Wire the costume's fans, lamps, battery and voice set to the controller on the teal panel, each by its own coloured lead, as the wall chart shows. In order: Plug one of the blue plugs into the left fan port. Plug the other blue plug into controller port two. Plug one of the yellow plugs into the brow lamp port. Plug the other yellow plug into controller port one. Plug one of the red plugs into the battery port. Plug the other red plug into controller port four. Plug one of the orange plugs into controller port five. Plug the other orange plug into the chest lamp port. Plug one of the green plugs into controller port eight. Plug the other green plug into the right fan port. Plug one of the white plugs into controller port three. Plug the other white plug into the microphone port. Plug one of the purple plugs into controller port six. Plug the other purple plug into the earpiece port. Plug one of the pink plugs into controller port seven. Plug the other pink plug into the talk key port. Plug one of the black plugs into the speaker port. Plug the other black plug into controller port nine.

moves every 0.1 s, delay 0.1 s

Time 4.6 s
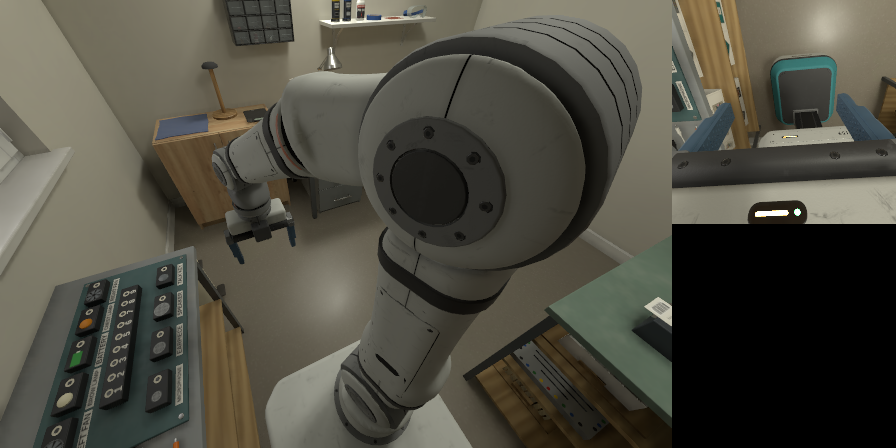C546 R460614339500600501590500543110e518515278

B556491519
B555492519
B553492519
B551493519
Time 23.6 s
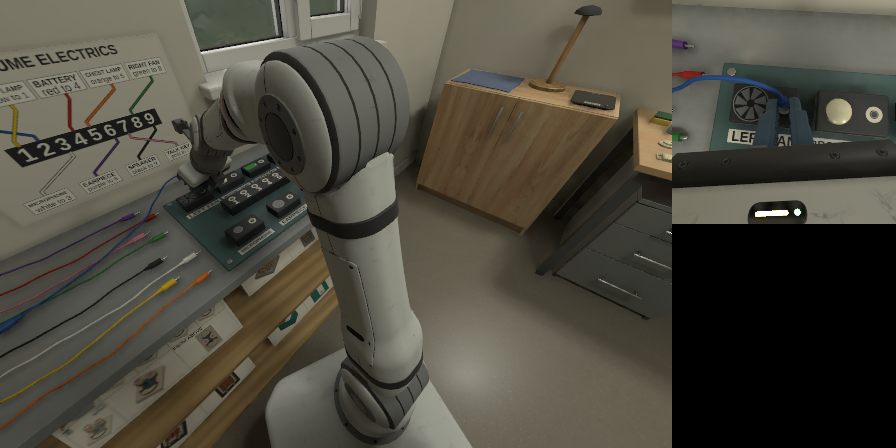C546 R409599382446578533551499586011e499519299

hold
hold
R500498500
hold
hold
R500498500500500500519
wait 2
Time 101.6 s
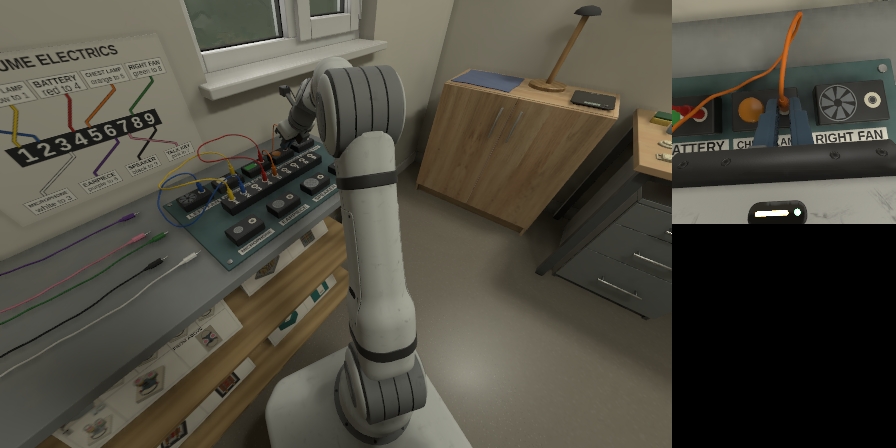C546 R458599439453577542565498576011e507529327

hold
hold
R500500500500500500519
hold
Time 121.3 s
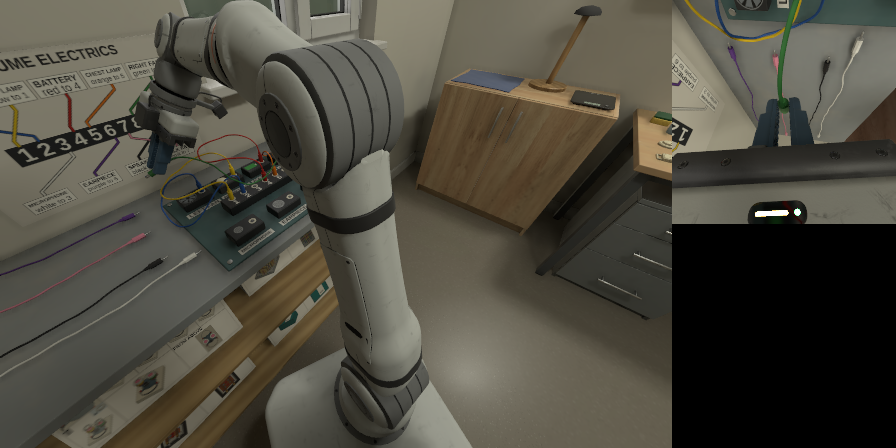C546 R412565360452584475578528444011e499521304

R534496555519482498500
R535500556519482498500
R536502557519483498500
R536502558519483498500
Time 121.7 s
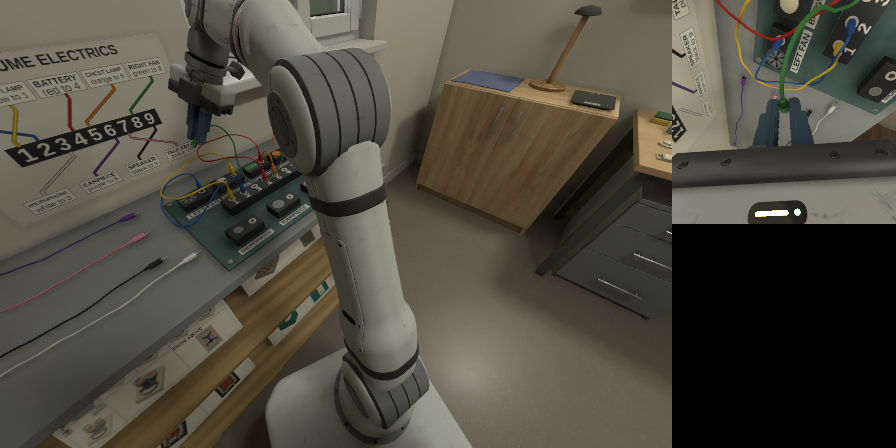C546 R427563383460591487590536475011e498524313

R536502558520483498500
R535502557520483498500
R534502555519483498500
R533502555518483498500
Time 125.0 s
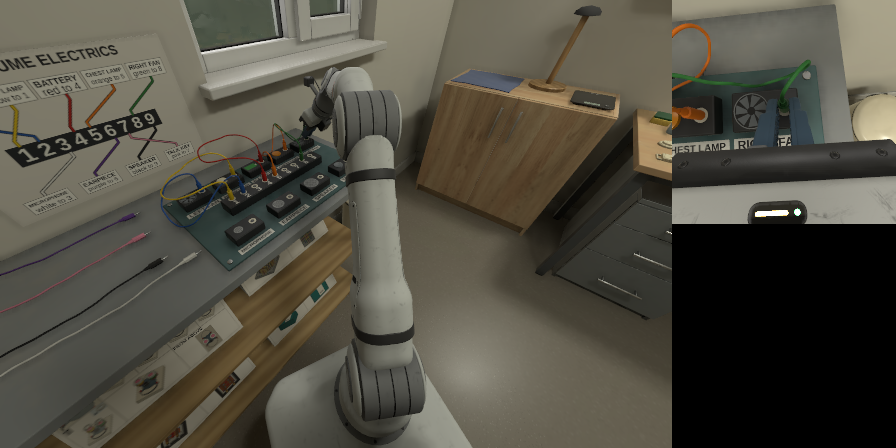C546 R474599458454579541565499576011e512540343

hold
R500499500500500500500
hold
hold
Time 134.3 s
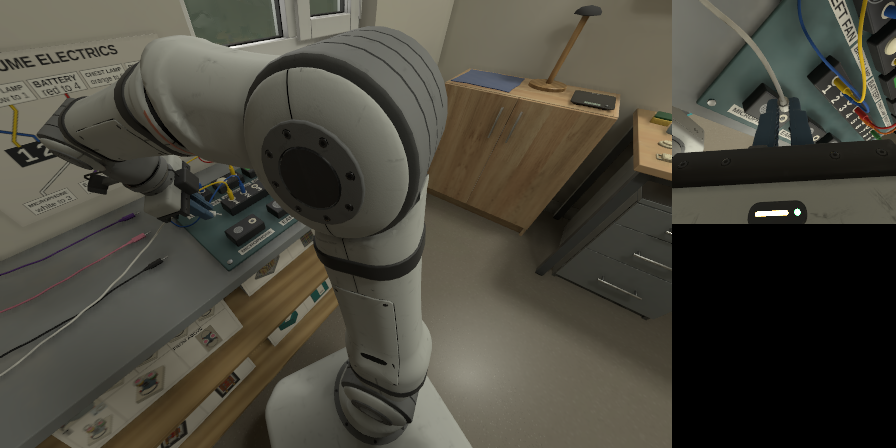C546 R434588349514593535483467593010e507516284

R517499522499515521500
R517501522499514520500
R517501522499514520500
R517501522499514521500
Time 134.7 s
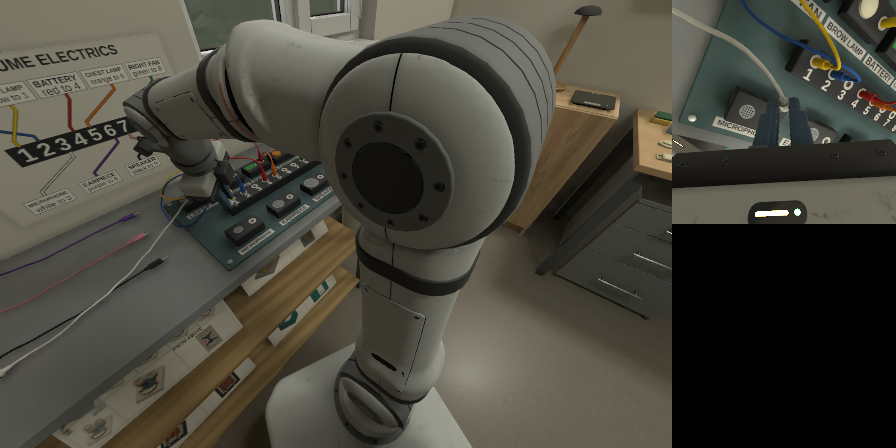C546 R441589358492594533513468594010e516515280

R516501522499515521500
R517501522499515520500
R516502522498514520500
R515503522499514521500
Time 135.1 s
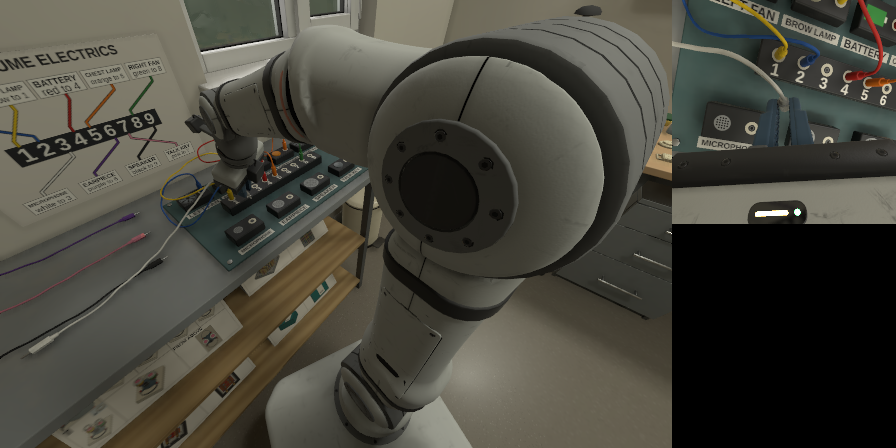C546 R448589368471589535541479589010e521515276

R514504522499514520500
R508504524499513517500
R496505526499510514500
R486505525500507509500
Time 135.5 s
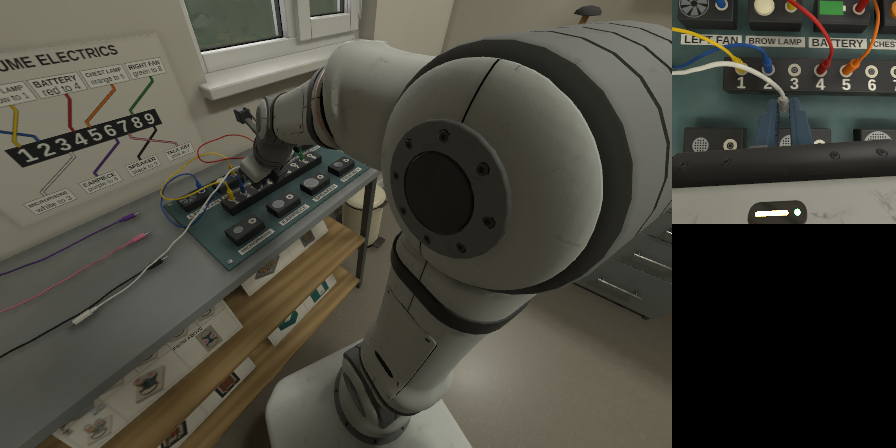C546 R452591378455580540561495579011e519515278

R481504521
R483503515500501502500
R489504509
R495505504
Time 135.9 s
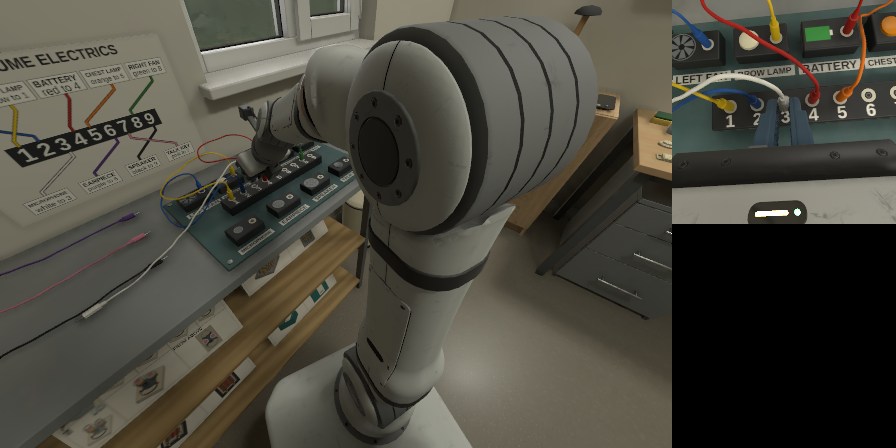C546 R445593386452577542565499576011e515515285

R498506501
R500507500
R500505500
R500504500
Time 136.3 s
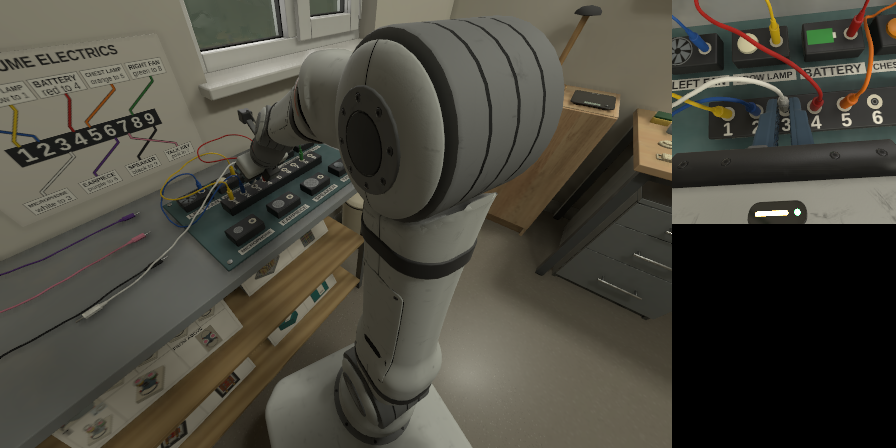C546 R444595386451576543565499576011e515515286

hold
hold
hold
R500505499500500500500
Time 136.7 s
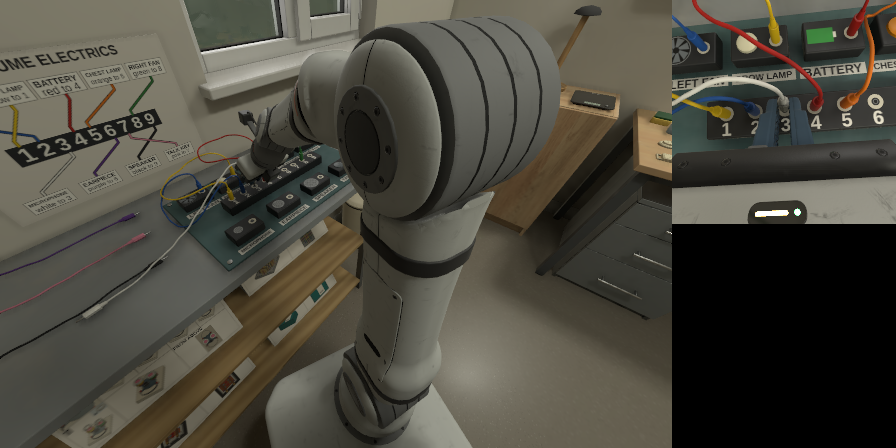C546 R444596387451576542565499576011e514515287

R500508500
R500511500
R500511500498500498500
R500512500497500497500
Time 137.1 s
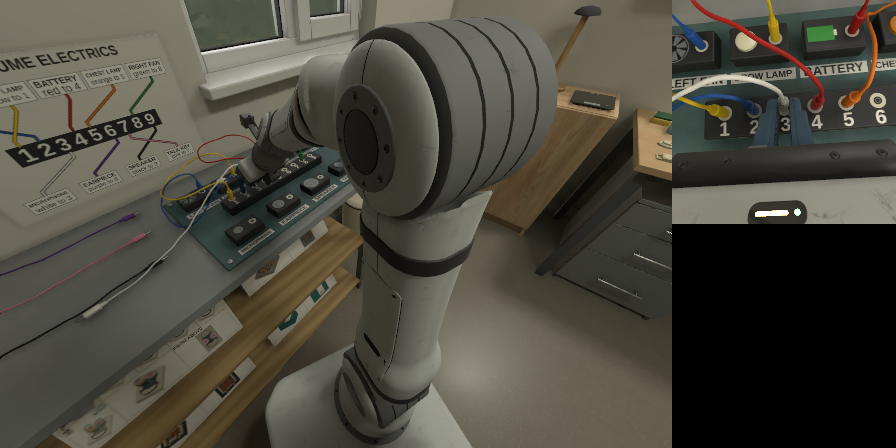C546 R444597387451576543565499576011e514515287

R500510500
R500503500499500499500
R500500500500500500500
R500499500
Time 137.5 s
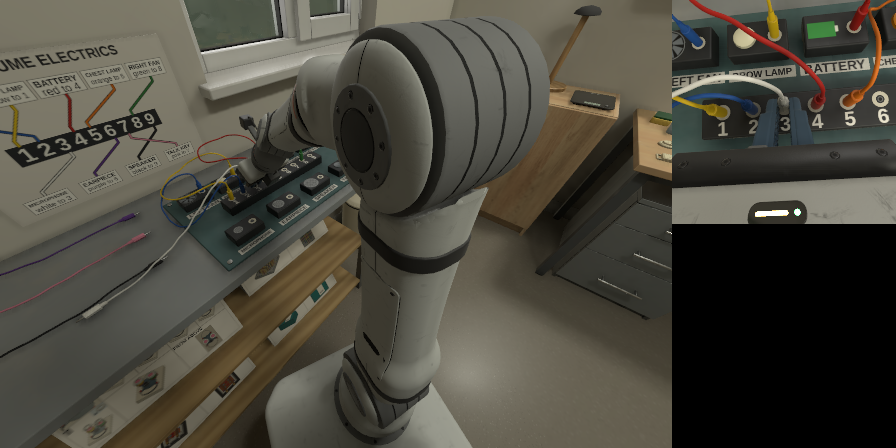C546 R444598386452577543565499576011e514515287

hold
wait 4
R500498500
hold
hold
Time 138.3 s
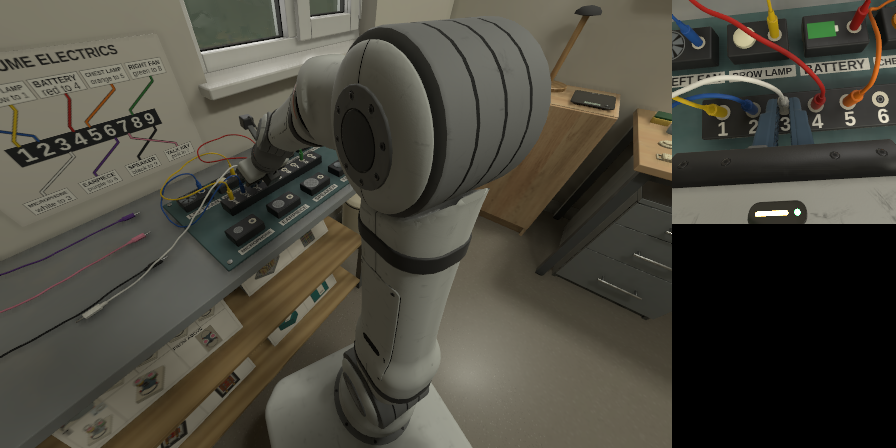C546 R445598386452577542565499576011e514515287

R500498500501500501519
hold
R500499499500500500500
hold
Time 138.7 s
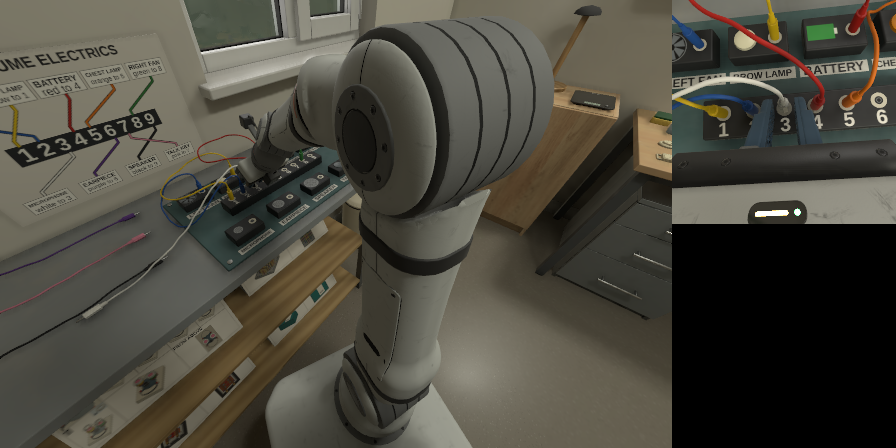C546 R444598386452576543565499576030e514515287

hold
hold
R501498499
R503495498
R505486494
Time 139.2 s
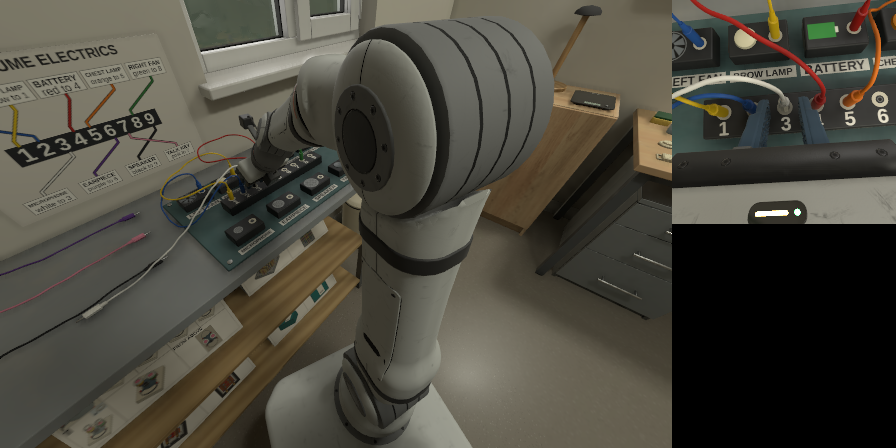C546 R445597386452577542565499576030e515515286

R507476488498501500500
R505469480495503500500
R498468472491506499500
R491474465487509498500
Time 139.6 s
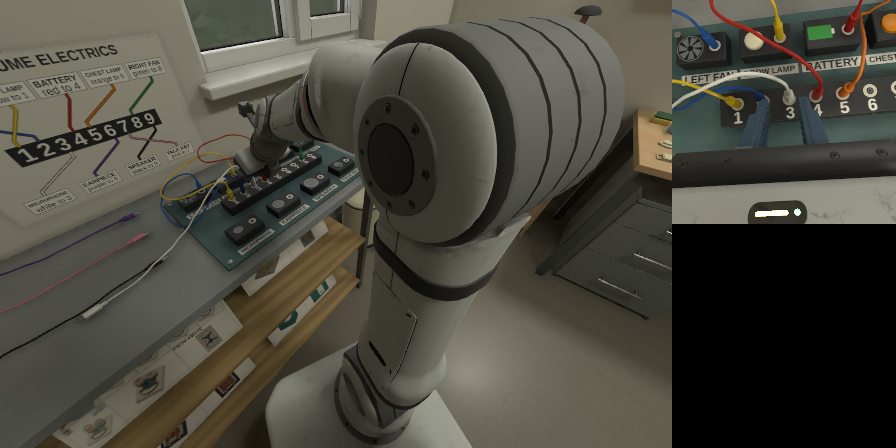C546 R447587380453579540567503574030e519515278

R485483460482512497500
R482491459479514497500
R480496459478514497500
R479498459478514498500
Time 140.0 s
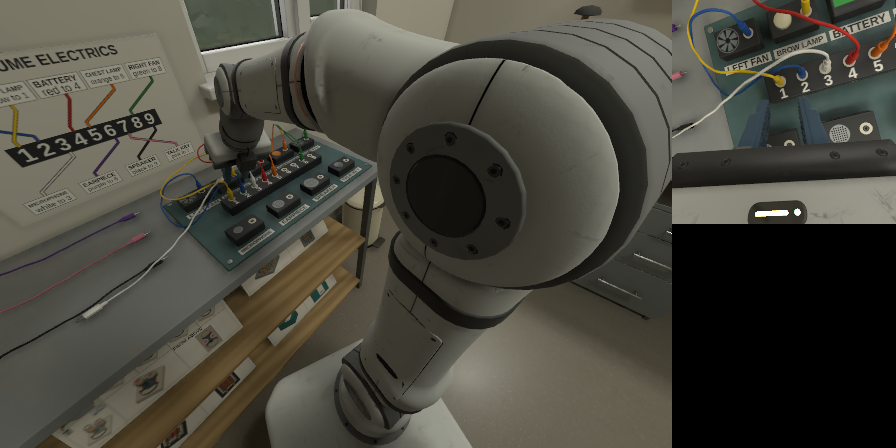C546 R441580363462589526580517558030e520515277

R478499460478514498500
R477500461478514497500
R475500462477514497500
R473499463477514498500
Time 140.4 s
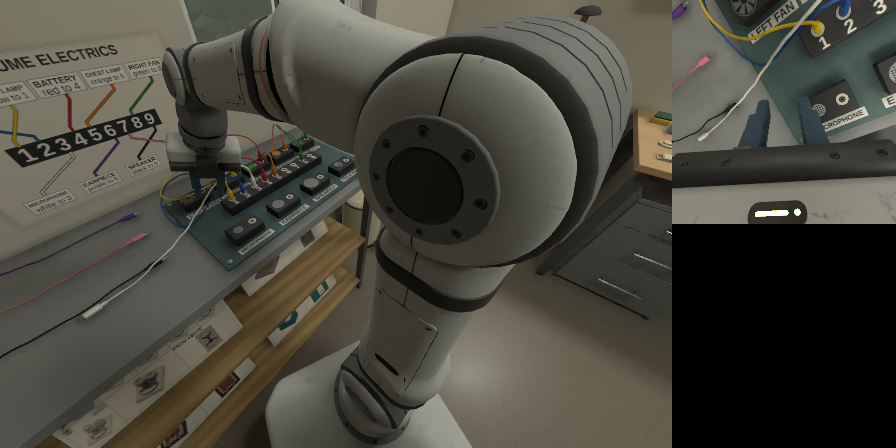C546 R432579347469595505591527532030e516515281

R472499465478514498500
R471500466478514498500
R470501467477515498500
R469502468477515498500
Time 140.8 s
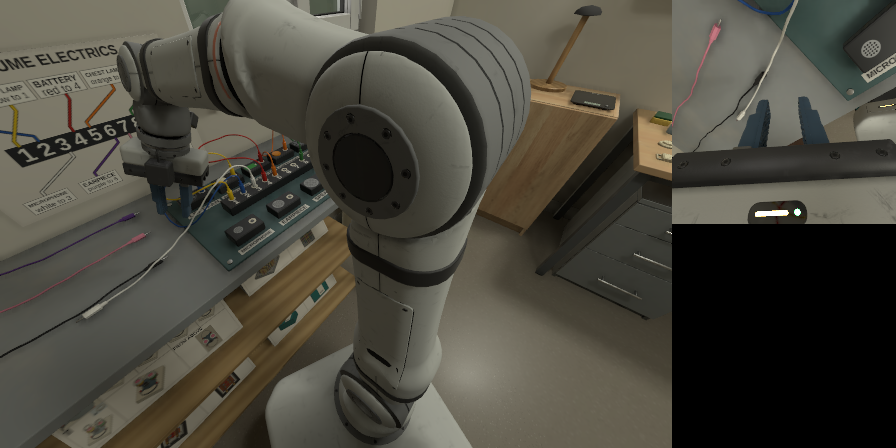C546 R420579332471594481595530503030e508516286

R467504470478514498500
R467508472478514498500
R467512473477515498500
R470517476477515498500
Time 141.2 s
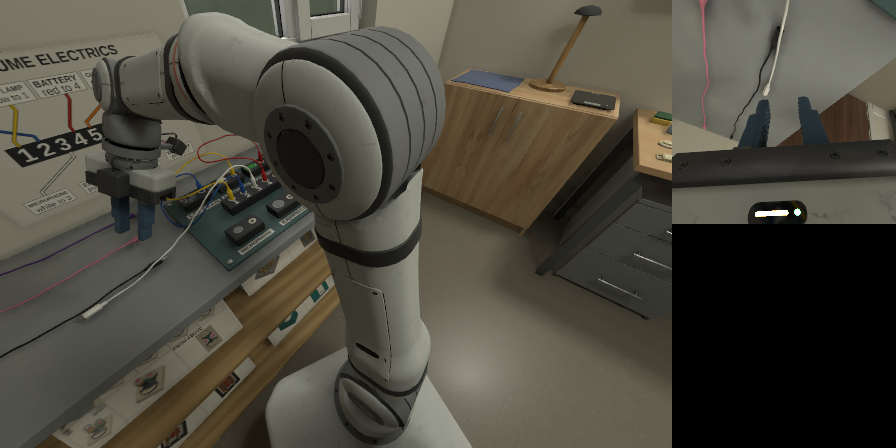C546 R407581320468586459594523474030e499518291

R472524479478515498500
R477529484479514499500
R483533488481513499500
R490529494485511499500
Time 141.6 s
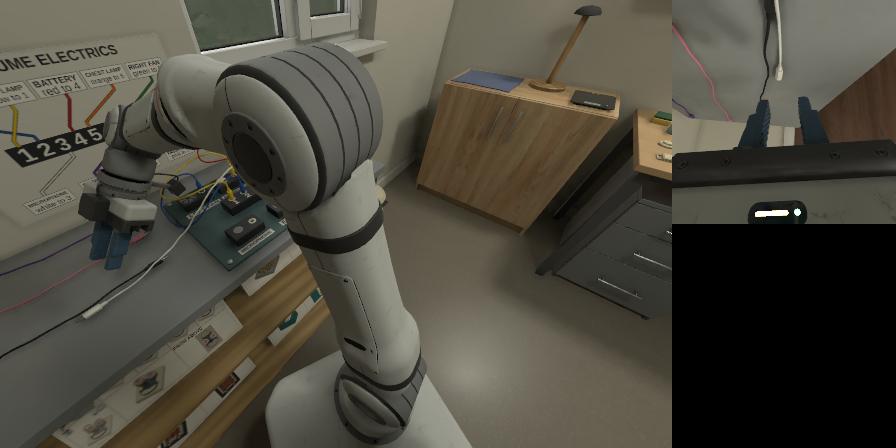C546 R397592312460571442586508450030e491521296

R495522497490507499500
R498512499495503500500
R499505500
R500501500
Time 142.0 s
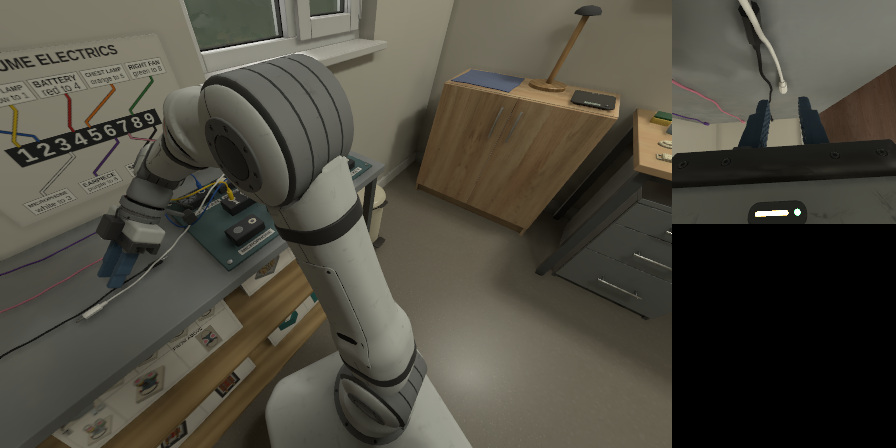C546 R394600310456564437582500442030e489522299

hold
hold
R497502495
R494505488500501500500
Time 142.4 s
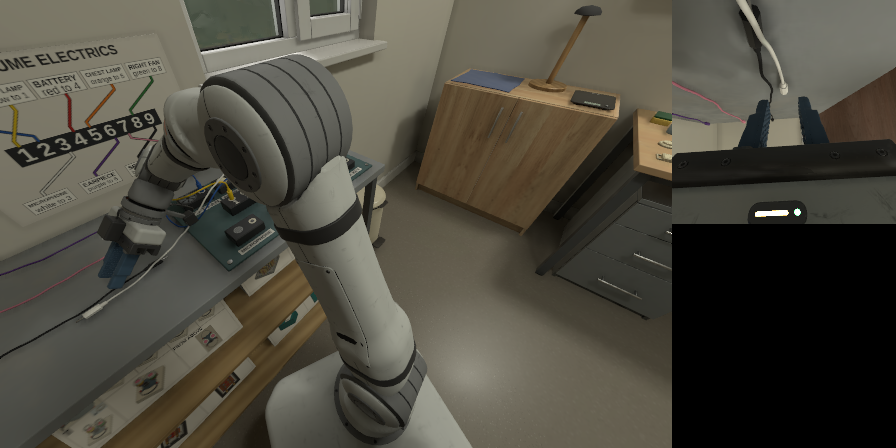C546 R394600310456564437582500442030e488522298

R491508481
R489509477
R489510479500501500500
R492511484
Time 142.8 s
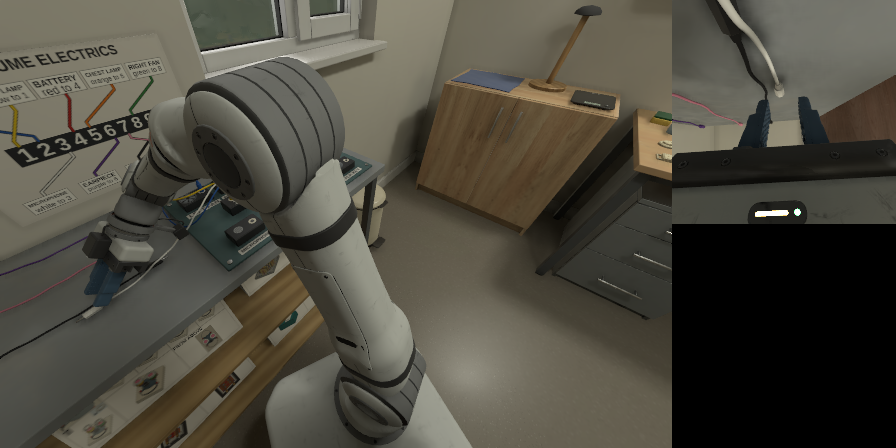C546 R390604301455564438581500441030e487522296

R496509492
R498506497
R501503499
R502501498
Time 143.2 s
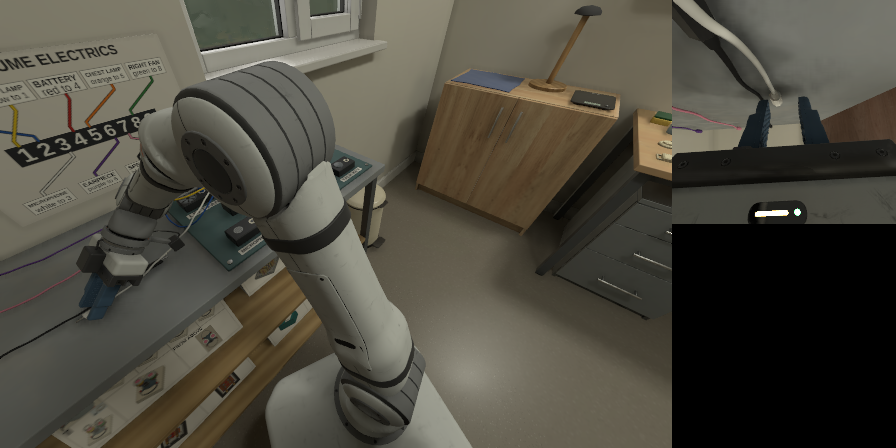C546 R389607299455564438581500441030e485523296

R503500497
R504500497
R502501499
R500502501
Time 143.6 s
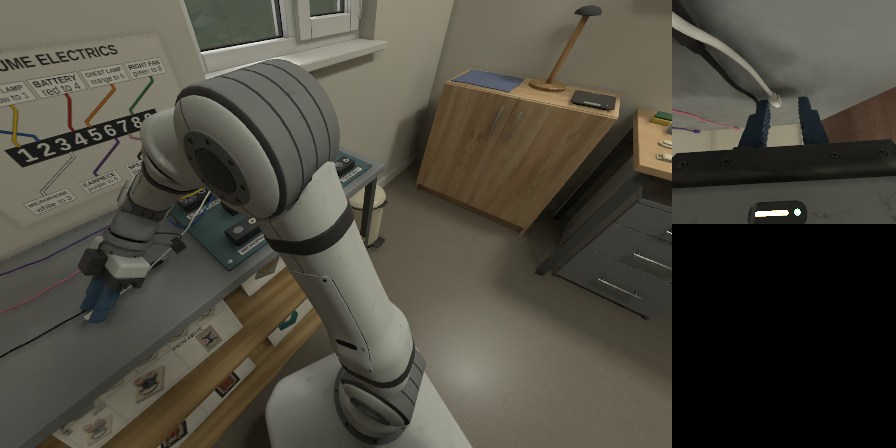C546 R390607298455564438581500441030e486522295

R499503501
R500503500
hold
R500501500
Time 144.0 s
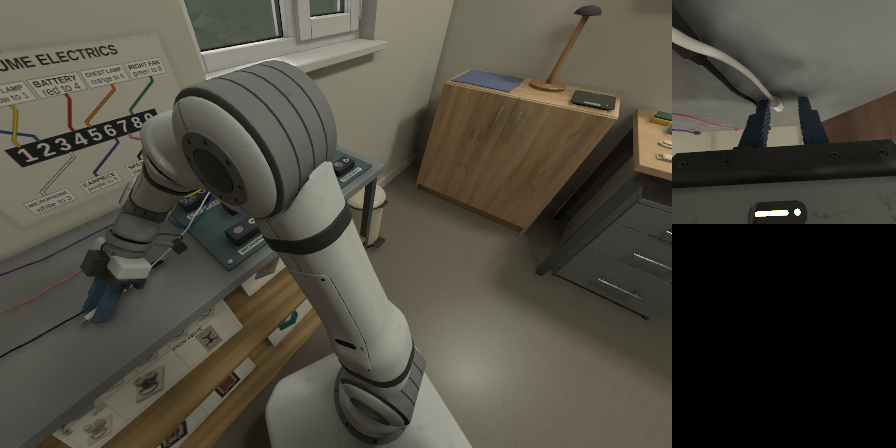C546 R390608298455564438581500441030e486523296

hold
hold
R500500500500500500471
hold
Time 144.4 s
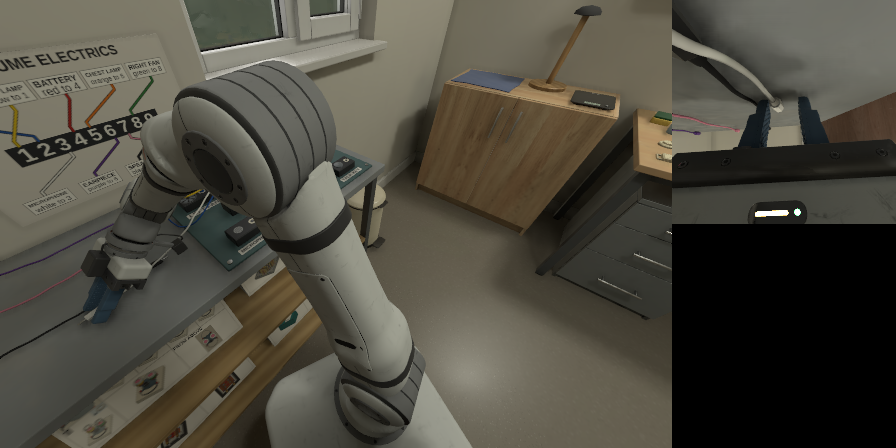C546 R390608298455564438581500441030e485523296

hold
hold
hold
hold
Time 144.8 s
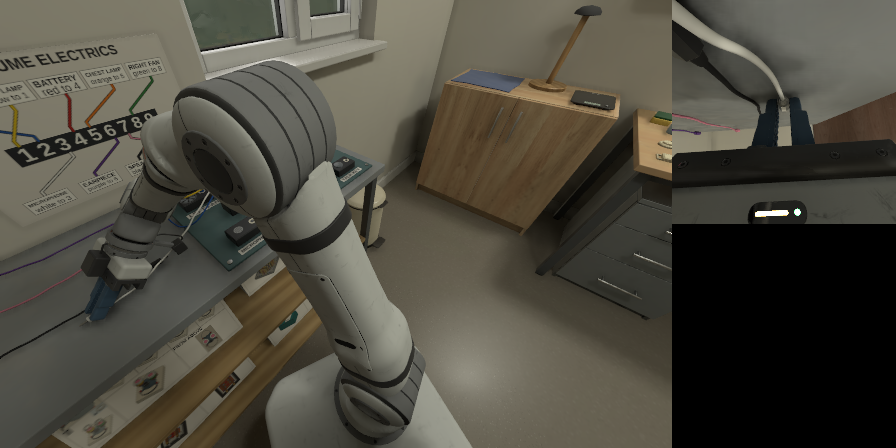C546 R390608298455564438581500441011e486523296

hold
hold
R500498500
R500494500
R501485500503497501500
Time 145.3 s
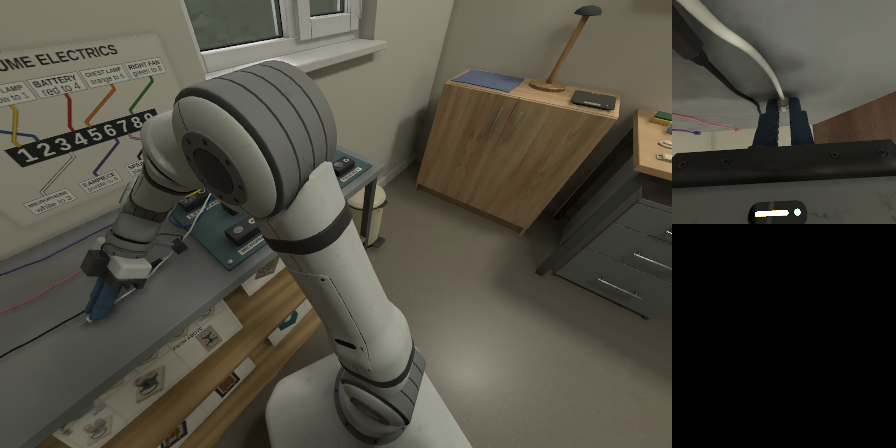C546 R390607298455564438581500441011e486522295

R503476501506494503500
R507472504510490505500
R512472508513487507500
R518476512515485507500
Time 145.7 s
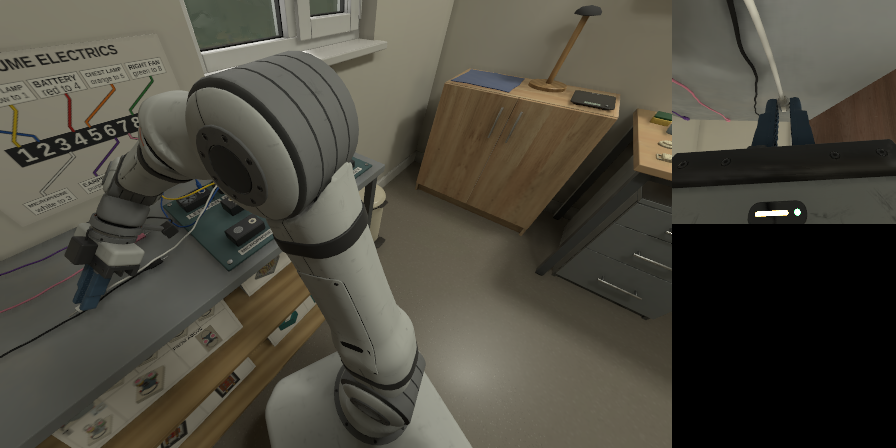C546 R393597300458569441587513453012e492520292

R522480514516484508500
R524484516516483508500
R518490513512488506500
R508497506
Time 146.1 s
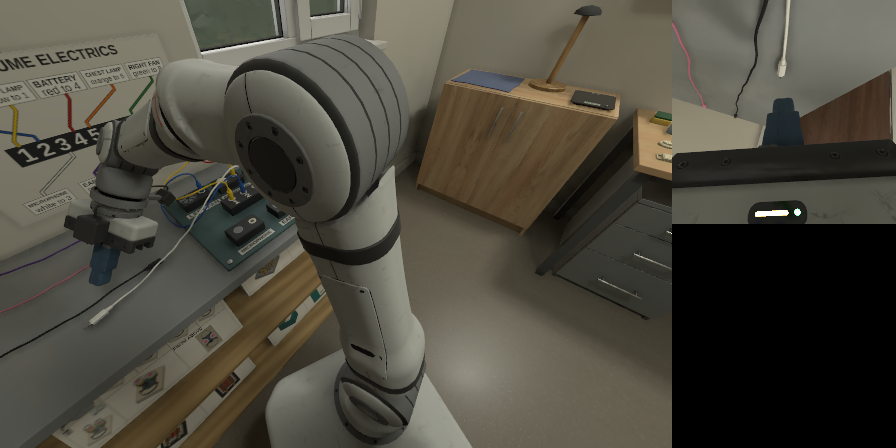C546 R401590306462577449593531478000e499518289

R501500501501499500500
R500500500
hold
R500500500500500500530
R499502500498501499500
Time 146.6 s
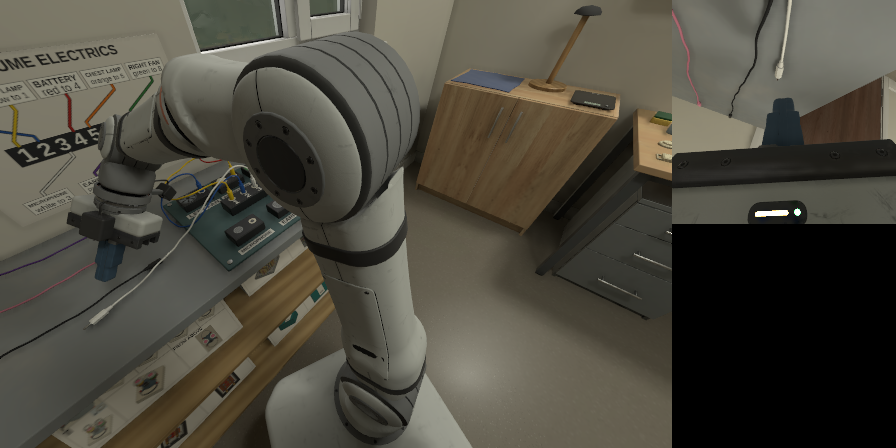C546 R402590306463577449593531479000e499518289

R498504501496503498500
R497507502493505495500
R496510502490506494500
R494513502488507493500
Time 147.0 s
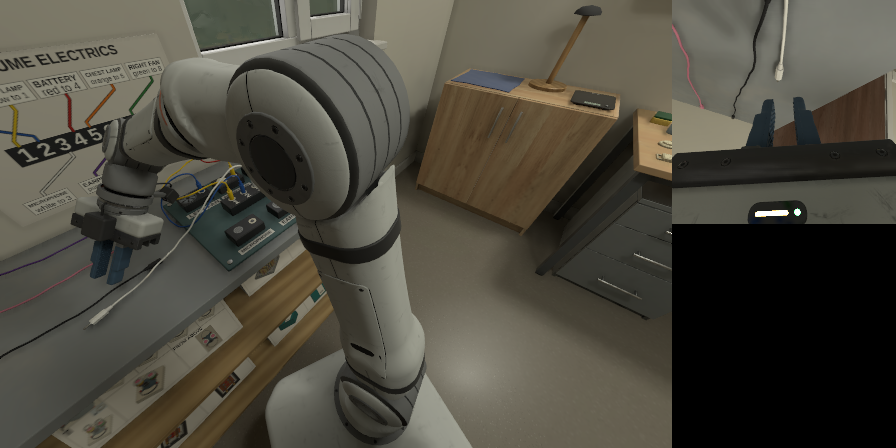C546 R401592307464575445593525472028e496519292

R495513502487508492500
R495513502487508492500
R495513502488507493500
R495510502490506495500
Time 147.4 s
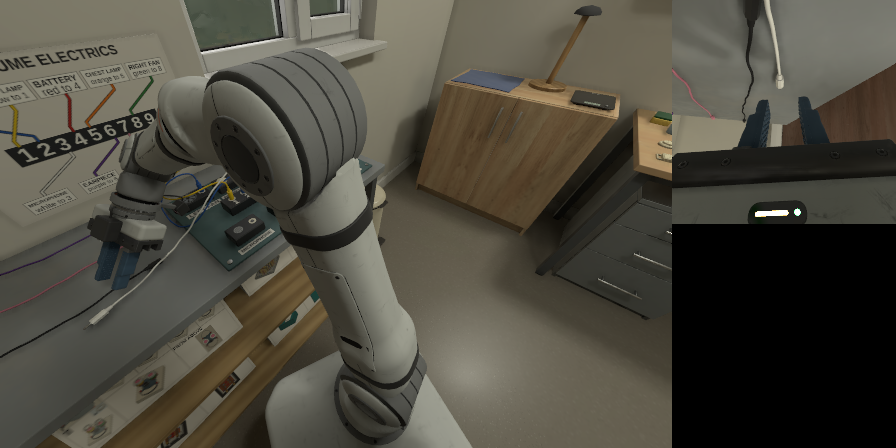C546 R399598308465568436591508459030e489522298

R497506501493504496500
hold
hold
R500500500
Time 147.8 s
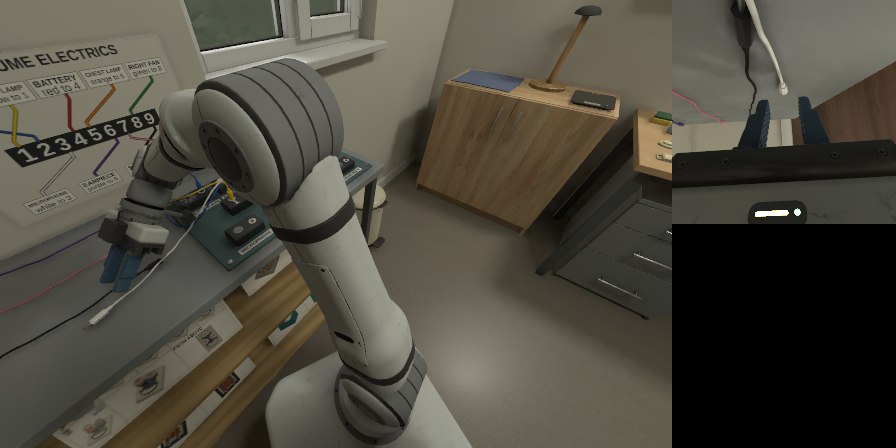C546 R398600308465564432589500454030e487523300

hold
hold
hold
R496503493
R492507485
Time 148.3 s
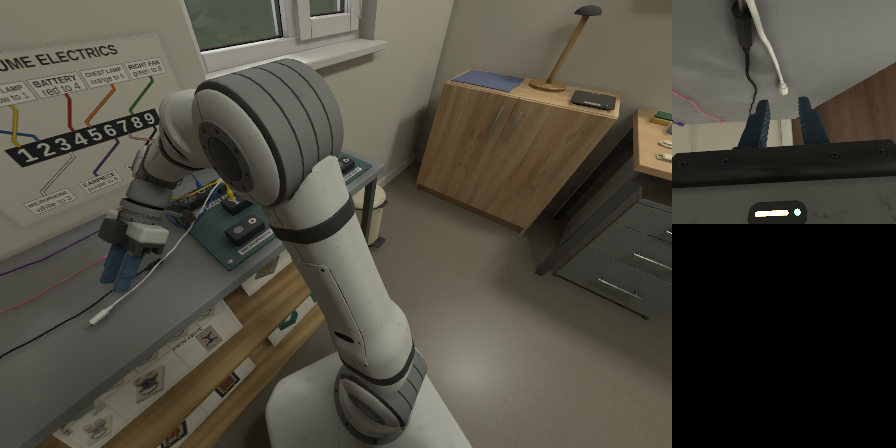C546 R397600307465564432589500454030e487523299

R489510477
R488512476
R491513482
R495513491
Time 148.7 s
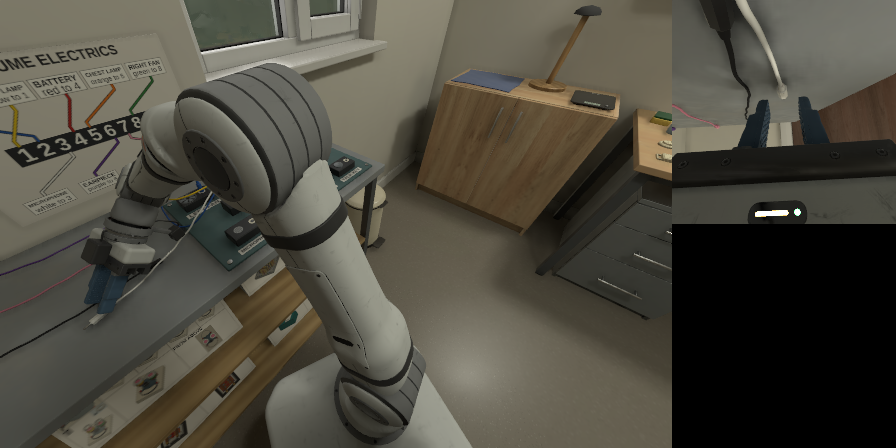C546 R392605298465564432589500454030e484524297

R499510497
R500506499
R500503500
R500501500
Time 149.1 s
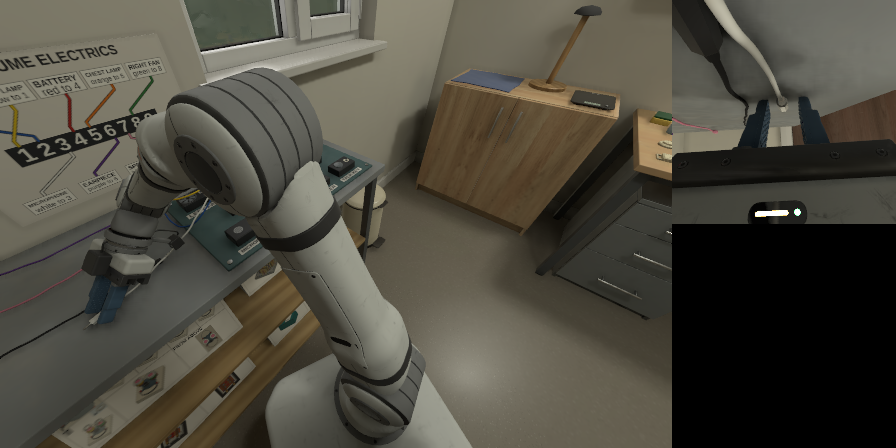C546 R392608297465564432589500454030e482524298

hold
hold
R500501500500500500470
hold
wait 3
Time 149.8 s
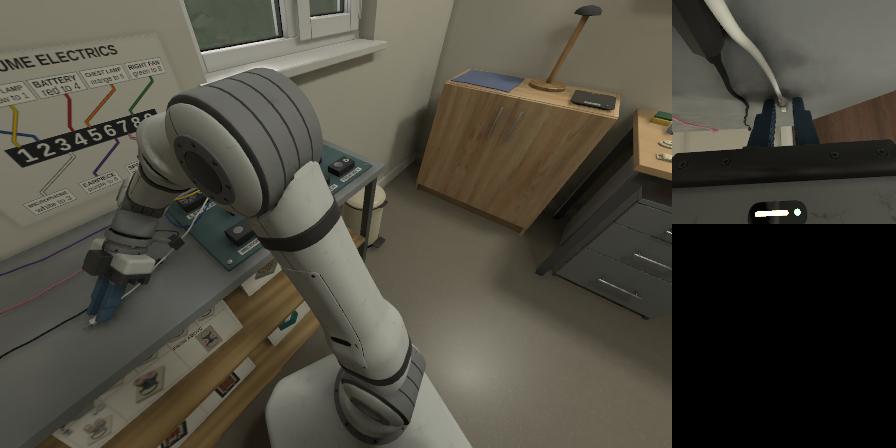C546 R392608297465564432589500454011e482524298

hold
R500498499
R500494499500499500500
R501485500503497501500
R503476502506494503500
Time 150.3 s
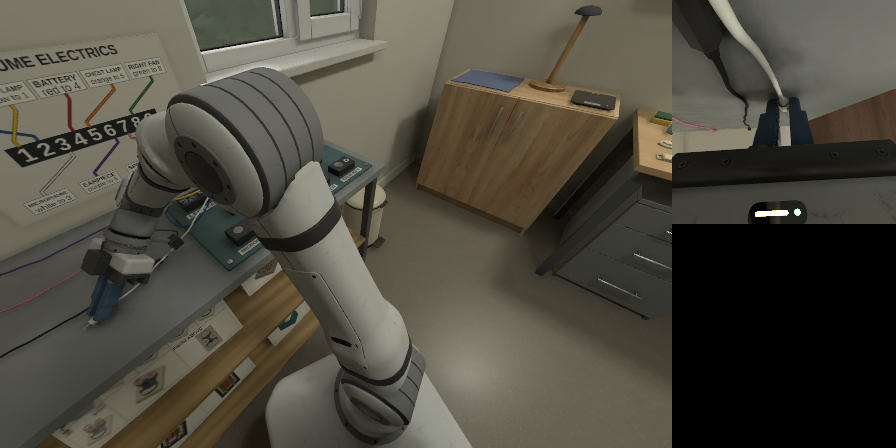C546 R392607297465564432589501455010e484524297

R508471505510490506500
R513471509513487508500
R519474513515485509500
R523479516516484510500
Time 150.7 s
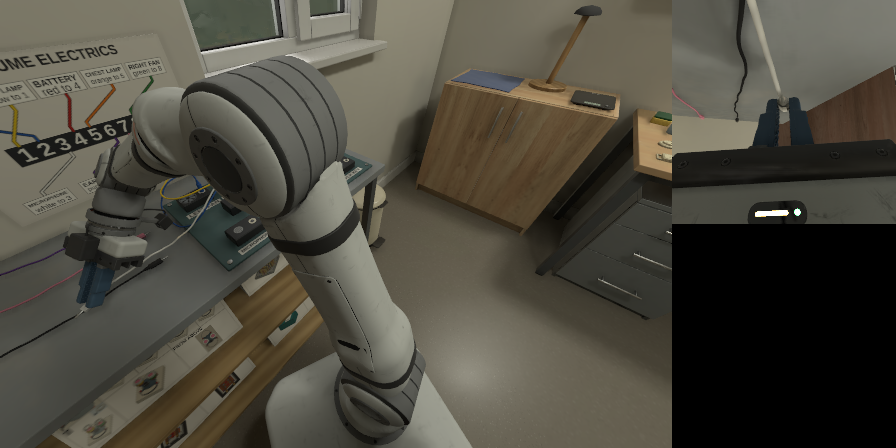C546 R396595300469572438594515471011e491520293

R526485519516483510500
R528489520516483510500
R528492521516484509500
R529495521517484509500
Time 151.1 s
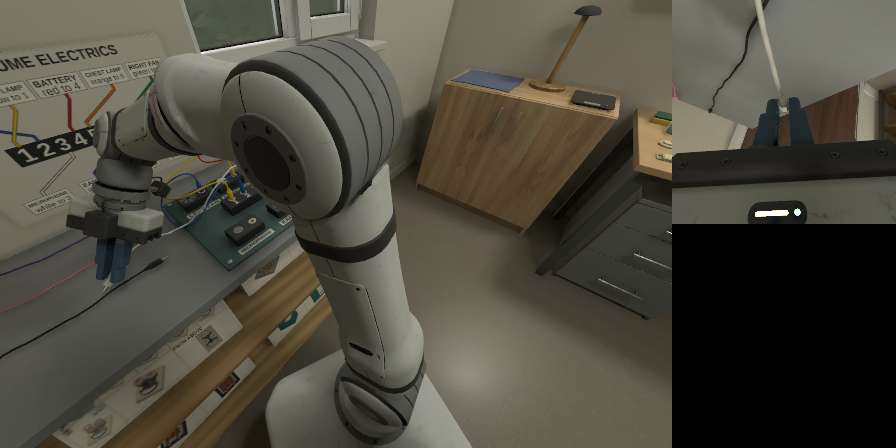C546 R407589308471581448594533500011e501517289

R529498522517484509500
R530499522516484510500
R529500523516483510500
R529501522517483509500
